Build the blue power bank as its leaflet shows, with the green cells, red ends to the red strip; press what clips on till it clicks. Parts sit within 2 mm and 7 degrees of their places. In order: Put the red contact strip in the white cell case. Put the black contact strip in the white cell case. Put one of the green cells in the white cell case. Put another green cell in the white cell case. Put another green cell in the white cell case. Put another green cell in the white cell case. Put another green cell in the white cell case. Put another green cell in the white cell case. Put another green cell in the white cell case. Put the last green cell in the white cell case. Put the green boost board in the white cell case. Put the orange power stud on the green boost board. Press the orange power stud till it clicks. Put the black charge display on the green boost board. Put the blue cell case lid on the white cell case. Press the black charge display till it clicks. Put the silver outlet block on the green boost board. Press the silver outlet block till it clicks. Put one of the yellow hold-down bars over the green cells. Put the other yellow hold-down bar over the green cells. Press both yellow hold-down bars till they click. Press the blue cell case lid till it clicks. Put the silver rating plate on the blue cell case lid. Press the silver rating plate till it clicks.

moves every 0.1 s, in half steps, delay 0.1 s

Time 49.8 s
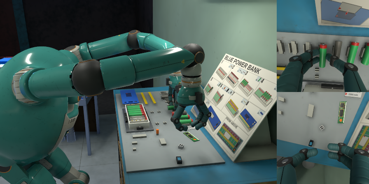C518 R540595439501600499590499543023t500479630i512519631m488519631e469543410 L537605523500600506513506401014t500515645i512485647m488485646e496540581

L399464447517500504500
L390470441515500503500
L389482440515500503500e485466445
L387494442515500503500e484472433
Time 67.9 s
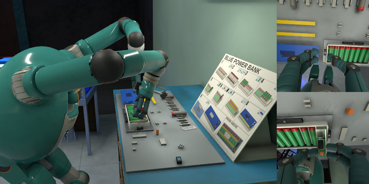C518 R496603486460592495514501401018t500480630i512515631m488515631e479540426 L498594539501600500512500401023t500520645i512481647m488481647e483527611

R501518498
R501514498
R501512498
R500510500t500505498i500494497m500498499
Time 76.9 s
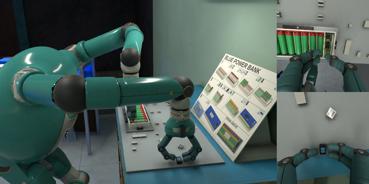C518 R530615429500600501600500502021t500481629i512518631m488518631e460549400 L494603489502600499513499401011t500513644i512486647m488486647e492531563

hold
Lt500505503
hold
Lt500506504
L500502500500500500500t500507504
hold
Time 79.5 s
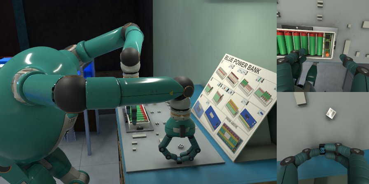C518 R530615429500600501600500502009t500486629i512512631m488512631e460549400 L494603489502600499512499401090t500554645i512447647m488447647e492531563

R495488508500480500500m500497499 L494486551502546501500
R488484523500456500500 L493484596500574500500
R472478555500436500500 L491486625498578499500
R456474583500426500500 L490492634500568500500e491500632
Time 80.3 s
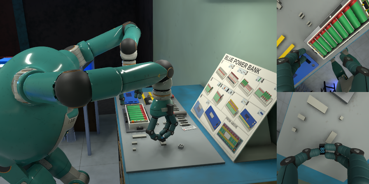C518 R515607456500600500568500573009t500486629i512512631m488512631e462546402 L490600537502600498430500429090t500554645i512447647m488447647e486533612

R446488603499444502500 L489510636502564501500e425524628
R447488601499440502500 L489512631501572498500e412522615
R448494600501432503500 L492516597500568500500e428520582
R449498594502424501500 L496514554502558501500e459510542
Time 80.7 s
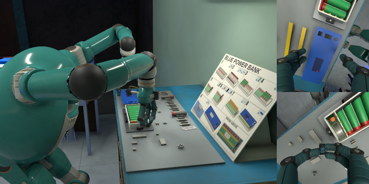C518 R503605479499600499527501596009t500486629i512512631m488512631e470545411 L488602564501600498404500471090t500554645i512447647m488447647e469538636

R465502566502432501500 L500508522503536499500e485506516
R484508532501448503500 L501504506500514500500e495502504
R495506511502470501500 L501500498500502500500
L501498498
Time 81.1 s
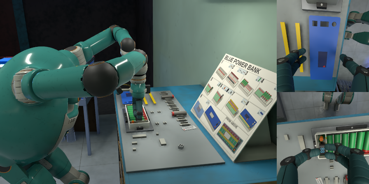C518 R498606488499600500487500599009t500486629i512512631m488512631e475546416 L488604566500600499401500487090t500554645i512447647m488447647e467539638

R500500500
hold
L500502500
R501506498 L501512498503500499500
R502514497499500497500 L499522497
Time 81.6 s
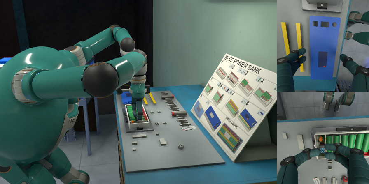C518 R498606488499600500487500599009t500486629i512512631m488512631e475546416 L488604566501600500401501487090t500554645i512447647m488447647e467539638

R502516497 L499524497503502499500
R501514498 L500520500
L500512500
R500504500
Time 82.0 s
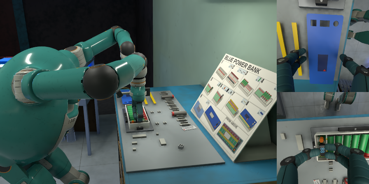C518 R498609488500600500487500599009t500486629i512512631m488512631e475547416 L488609566501600501401501488090t500554645i512447647m488447647e469540637

L500500500
R500500500
Rt500502499 Lt500493500i500503500m500502500
Rt500501500i500499500m500499500 Lt500491500i500510500m500510500
Rt500499500i500501500m500501500 Lt500493500
Rt500498500i500502500m500502500 Lt500498500i500504500m500504500
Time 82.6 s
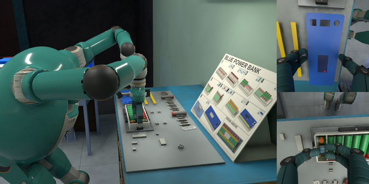C518 R498609488500600500487500599009t500485630i512512631m488512631e475547416 L488609566501600501401501488079t500548645i512452647m488452647e469540637

Rt500496500i500504500m500504500 Lt500502501i500499500m500499500
Ri500505500m500505500 Lt500498501i500502500m500501500
Rt500498500 Lt500495500i500503500m500503500
Li500505500m500504500
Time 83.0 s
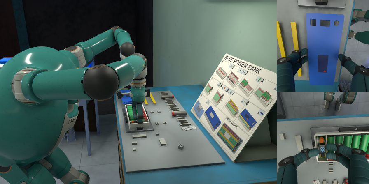C518 R498609488500600500487500599017t500482630i512516631m488516631e475547416 L488609566501600501401501488079t500549646i512453647m488453647e469540637

L499498502t500494500i500506500m500506500
R500498500 L499482513t500494500i500507500
R500494500 L496464533
R500490500 L488454571
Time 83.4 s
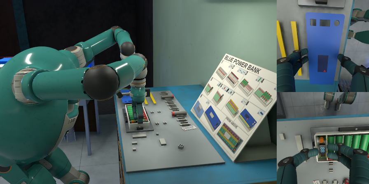C518 R498609488500600500487500599018t500482630i512517631m488517631e475547416 L487606568501600501401501488077t500548646i512455647m488454647e465539640

R500492500 L480454606
R499494502e500492500 L475460624
Re500492500 L476470627
L481486604
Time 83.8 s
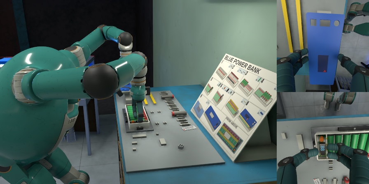C518 R498607488500600500487500599018t500482630i512517631m488517631e474546416 L482596595501600500401501488076t500548646i512455647m488455647e437539653

L486500574e423514517
L493504541501500498500e457514508
hold
hold
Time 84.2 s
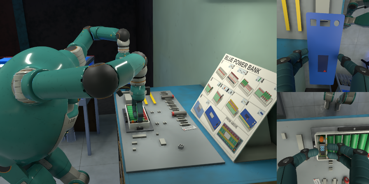C518 R498607488500600500487500599019t500482630i512517631m488517631e475546416 L480596605501600500401501488076t500548646i512455647m488455647e425541656

L501500498502500501500
hold
hold
R499500513
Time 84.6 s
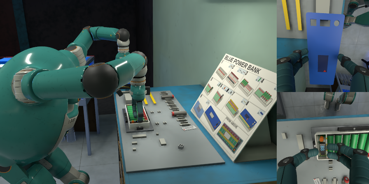C518 R498607488500600500487500599019t500482630i512517631m488517631e475546416 L480596605501600501401501488076t500548646i512455647m488455647e426541656

R496502528502500501500
R498508522
R499514509
R500516500
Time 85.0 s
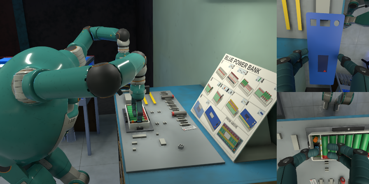C518 R498608492499600501487499599019t500482630i512517631m488517631e477547419 L480596605501600501401501488076t500548646i512455647m488455647e426541656

R500516500
R500518500
R500520500
R500520500
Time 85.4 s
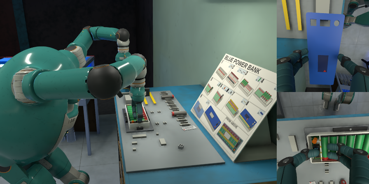C518 R498610492500600500487500599017t500483626i512517631m488517631e477548419 L480596605501600501401501488076t500548646i512455647m488455647e426541656

Rt500498505
hold
Rt500497506
R501514503t500496507i500501500m500501500
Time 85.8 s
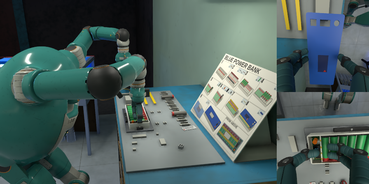C518 R498611491500600500487500599017t500483626i512517631m488517631e477548419 L480596605501600501401501488076t500548646i512455647m488455647e426541656

R501502503t500495507e498492499
R504486498502496501500t500495507
R527478470502480501500t500495506 L500500500
R552476438502462501500t500497502
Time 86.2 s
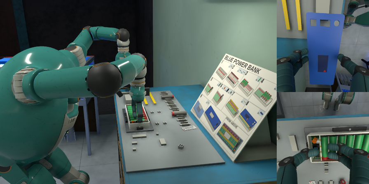C518 R499608491500600500484500599022t500480632i512518631m488518631e476546417 L480597605501600501401501488076t500548646i512455647m488455647e426541656

R565484421500462500500t500501498
R570496414499468502500t500502496
R571502415500472500500
R570508417500472500500t500501498
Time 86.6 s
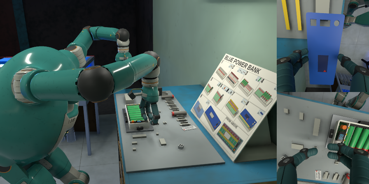C518 R515606471499600501457498590021t500480630i512518631m488518631e471548410 L480596605501600501401501488076t500548646i512455647m488455647e426541656

R570512417498470499500
R569516418498470499500e495510492
R554520435498468499500e499510497
R535522456498470499500e503508502
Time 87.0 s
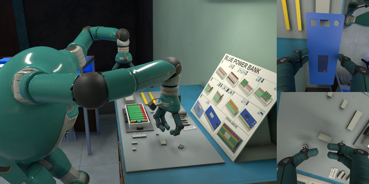C518 R528609456498600501441498580021t500481630i512518631m488518631e470551408 L480597605501600501401501488076t500548646i512455647m488455647e426541656

R518514479498480499500e502506501
hold
hold
hold
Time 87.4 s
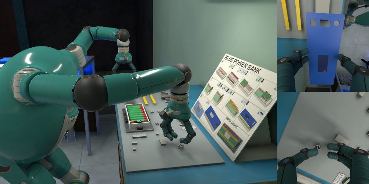C518 R532612452499600500431499573021t500481630i512518631m488518631e470552409 L480596605501600501401501488076t500548646i512455647m488455647e426541656

R508498498500486500500
R515498495501472498500
R518502495503468499500
R515508495502472501500
